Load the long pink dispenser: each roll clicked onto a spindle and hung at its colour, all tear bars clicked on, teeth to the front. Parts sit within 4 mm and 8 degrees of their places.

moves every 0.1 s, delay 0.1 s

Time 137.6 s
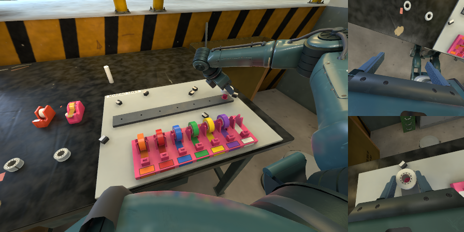C545 R564581380567571522530501405051e586524325 L400525257499600500593501537110e393487184 E478545

hold
R501505501
R501511501500500501500
R501513501e500502500
R501511500e498501501
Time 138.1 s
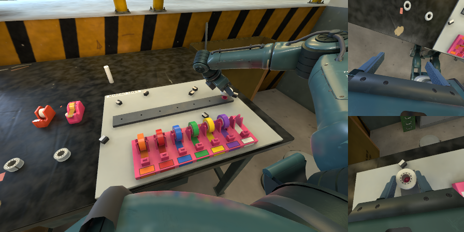C545 R564585380567571522530501405051e585525325 L400525257499600500593501537110e393487184 E478545

R500511500
R500513500
R500514500
R500516500
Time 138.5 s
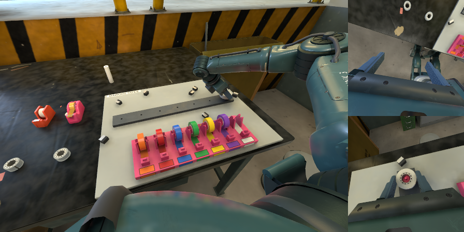C545 R564590380566571522530501405051e585526325 L400524257499600500593501537110e393487184 E478545

R499516500
R500520500
R500520500
hold
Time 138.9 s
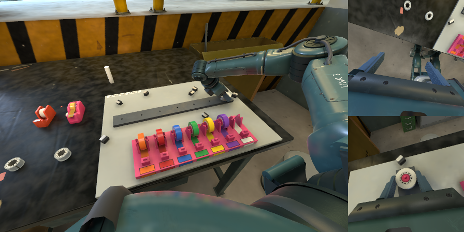C545 R564591381568570523530502404051e583528327 L400525257499600501593500537110e393488185 E478545

hold
R501510500
R501503500
R501492500
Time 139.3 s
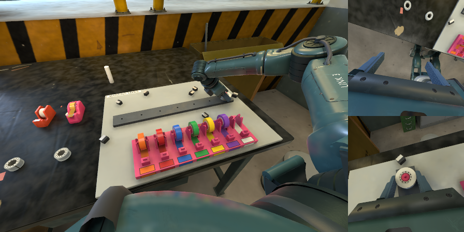C545 R564591380567571522530501405050e584527326 L400524257499600500593501537110e393487184 E478545

R501483499499500503500
R500481496498500508500
R499486491495500515500
R499490482492500523500e531494482
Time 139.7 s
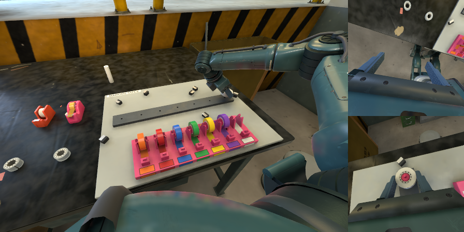C545 R564585378558579520530502405050e590525323 L400524257499600500593501537110e393487184 E478545

R497488473491500528500
R496486465491500530500
R496486461491500530500
R496487458490500530500
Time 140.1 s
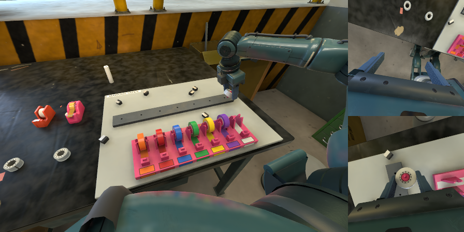C545 R563579365521597509530502405050e607526310 L400524257499600500593501537110e393487184 E478545

R495487457490500531500
R495489457490500530500
R495491458489500530500
R495493462489500531500
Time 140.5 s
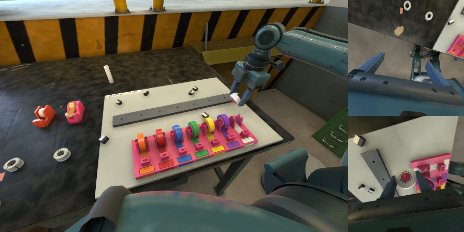C545 R561574347478597495530502405050e621532294 L400524257499600500593501537110e393487184 E478545

R495495467490500531500
R497499474490500530500
R497502482491500527500
R498504491493500520500
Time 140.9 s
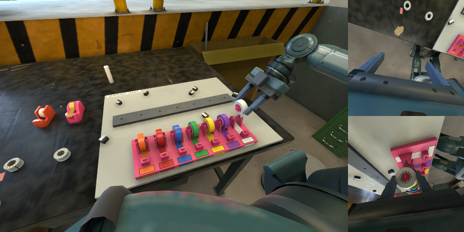C545 R559573336440578482530501404050e627538280 L400524257499600500593501537110e393487184 E478545

R499503496496500512500
R500502499498500505500
hold
hold
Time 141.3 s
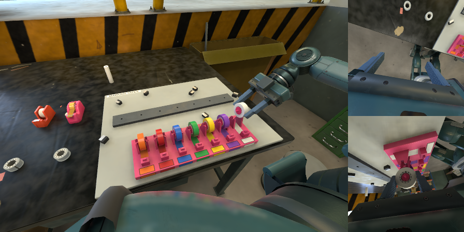C545 R559574335432570479530501405050e628538278 L400524257499600500593501537110e393487184 E478545

R500500500500500500500
hold
R499503500
R499506500
R499511500
R500514499
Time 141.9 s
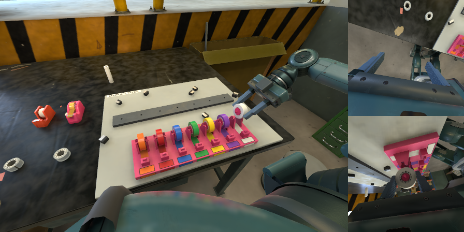C545 R559576335432570480530501404050e628538278 L400524257499600500593501537110e393487184 E478545

R500515499
R500514500
R500512500
R500509500
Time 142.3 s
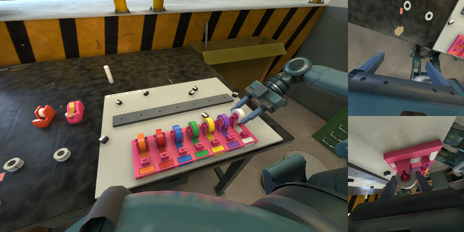C545 R559582335432570479530501404050e628538278 L400524257499600500593501537110e393487184 E478545

R500506500
R500504500
hold
R500502500
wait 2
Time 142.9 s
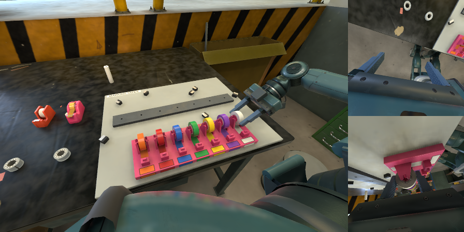C545 R559584335432570480530501405050e628538279 L400524257499600500593501537110e393487184 E478545

R500502500500500500517
hold
hold
hold
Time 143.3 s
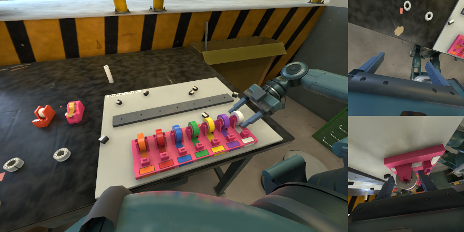C545 R559584335432570480530501405067e628538279 L400524257499600500593501537110e393487184 E478545

R500495500e499504499
R501488500
R500475502501499499470
R499461503502499497500
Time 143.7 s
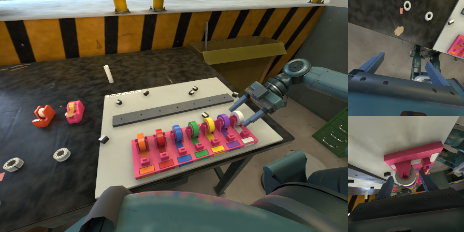C545 R559579335432571480530501405066e628539278 L400524257499600500593501537110e393487184 E478545

R494454512505497492500
R488459527509494486500
R481473541511491482500
R477490550511491481500e468471554
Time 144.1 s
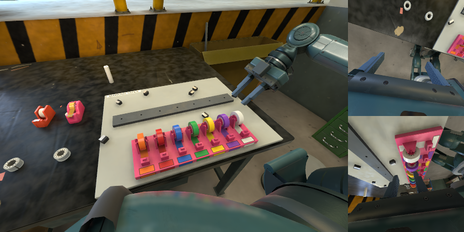C545 R554563345447583484538506408037e622533292 L400524257499600500593501537110e393487184 E478545

R476505554511491481500
R476514556510492482500
R476521556509492483500
R476525554508492484500
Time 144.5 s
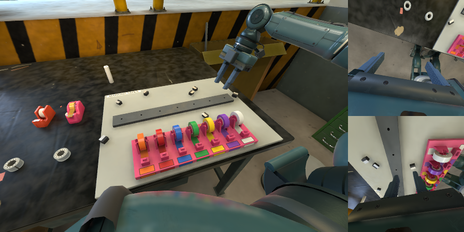C545 R544567368472596491551507414037e604523313 L400524257499600500593501537110e393487184 E478545

R477528553507492484500e443492537
R478530552507492484500
R479530550506493486500
R481531547504495490500
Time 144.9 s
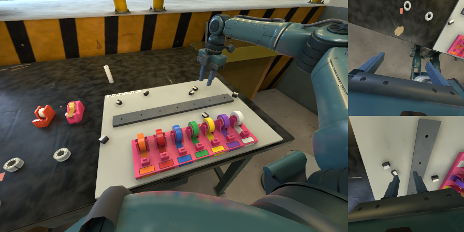C545 R534578389494600498561502421037e578522327 L400524257499600500593501537110e393487184 E478545

R485527538503498495500
R490521525502499498500
R496513513
R499506505
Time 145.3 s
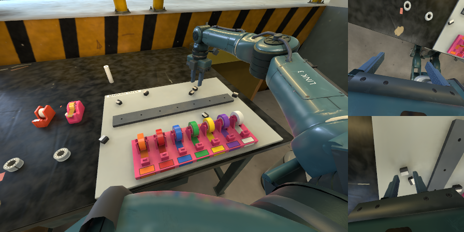C545 R529587400499600500563501422037e560529332 L400524257499600500593501537110e393487184 E478545

hold
hold
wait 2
R501506501
R500512501
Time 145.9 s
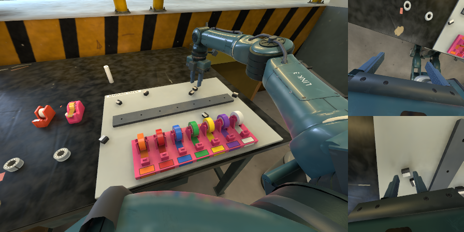C545 R529587401499600501563501422037e560530332 L400524257499600500593501537110e393487184 E478545

R500516500
R500515500500500500493
R501511500
R500508500
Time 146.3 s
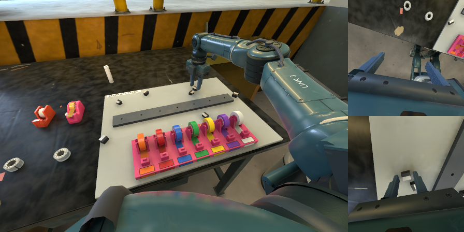C545 R529593401499600501563501422031e559533332 L400524257499600500593501537110e393487184 E478545

R500504500
hold
hold
R500500500500500500470
